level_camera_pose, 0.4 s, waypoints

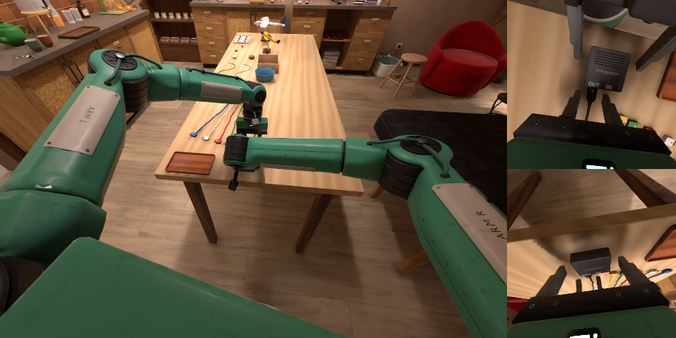R -31 523 500, 4 82 57, -100 0 8, 101. L -6 521 578, -1 98 -20, -100 0 7, 41. Camera 556, 0 74 67, 100 0 0
R492631375504582557400500508101 L498630394499598480400500507041

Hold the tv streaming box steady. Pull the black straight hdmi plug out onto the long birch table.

R492634377504581558400500507087 L499634394499598479400500507038
